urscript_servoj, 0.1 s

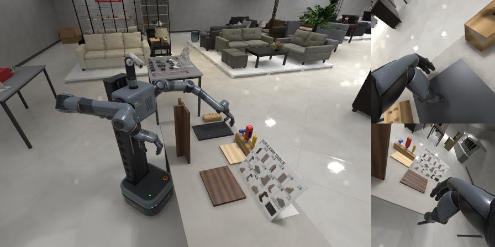R joints 27 125 -15 117 136 -51 -18, 496 -343 1157, 2 0 -100, 82 58 2, 45, tips 17 16 124, 26 78 124, 6 78 124, -15 78 121. L joints 42 74 -71 63 75 -45 55, 561 613 778, -18 -17 -97, -67 -70 25, 73, tips 17 -2 124, 28 -91 125, 6 -92 125, -17 -91 121. Torso joints 649. Base. Camera 1039 -860 1799, -45 70 -56, 84 54 -1
servoj([0.4650, 2.1823, -0.2628, 2.0430, 2.3775, -0.8825, -0.3162]) # right
rq_move(135) # right
set_thumb([0.017, 0.016, 0.124]) # right
set_index([0.026, 0.078, 0.124]) # right
set_middle([0.006, 0.078, 0.124]) # right
set_ring([-0.015, 0.078, 0.121]) # right
servoj([0.7398, 1.2905, -1.2339, 1.1066, 1.3016, -0.7824, 0.9628]) # left
rq_move(62) # left
set_thumb([0.017, -0.002, 0.124]) # left
set_index([0.028, -0.091, 0.125]) # left
set_middle([0.006, -0.092, 0.125]) # left
set_ring([-0.017, -0.091, 0.121]) # left
set_torso([0.649])
set_base([0.000, 0.000, 0.0000])

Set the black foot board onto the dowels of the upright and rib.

servoj([0.4630, 2.1803, -0.2600, 2.0424, 2.3753, -0.8836, -0.3142]) # right
set_thumb([0.017, 0.015, 0.124]) # right
set_index([0.027, 0.077, 0.124]) # right
servoj([0.7383, 1.2825, -1.2350, 1.0990, 1.2976, -0.7784, 0.9649]) # left
set_thumb([0.017, -0.002, 0.123]) # left
set_index([0.028, -0.092, 0.125]) # left
set_middle([0.006, -0.091, 0.125]) # left
set_base([0.000, 0.000, 0.0003])
